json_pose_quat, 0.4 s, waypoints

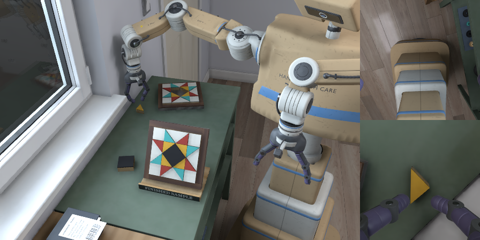R 91 -729 889, 0 0 -100, 79 -61 0, 24, tips 0 -20 146, 0 20 147. L 347 -10 1025, 0 0 -100, 0 -100 0, 126, tips 0 75 146, 0 -74 147. Base. Camera 1073 117 1730, -67 -43 -60, -52 85 -3
{"right": {"position": [0.091, -0.729, 0.889], "rotation": [0.002, -0.898, -0.440, 0.000], "gripper": 0.024, "thumb": [0.000, -0.020, 0.146], "index": [0.000, 0.020, 0.147]}, "left": {"position": [0.347, -0.010, 1.025], "rotation": [0.000, -1.000, 0.000, 0.001], "gripper": 0.126, "thumb": [0.000, 0.075, 0.146], "index": [0.000, -0.074, 0.147]}, "base": [0.000, 0.000, 0.000]}

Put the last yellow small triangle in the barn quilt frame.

{"right": {"position": [0.091, -0.729, 0.853], "rotation": [0.001, -0.897, -0.442, 0.000], "gripper": 0.023}, "left": {"position": [0.348, -0.011, 1.025]}}
